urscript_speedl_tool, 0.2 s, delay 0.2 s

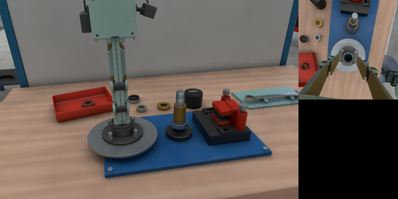R -73 261 501, 0 100 0, 16 0 -99, 69. Camera 372, -1 44 90, 100 3 0

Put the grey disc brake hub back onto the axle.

speedl(in_tool([0.001, 0.001, 0.059, 0.00, 0.00, 0.00]), a=5)
rq_move(155)
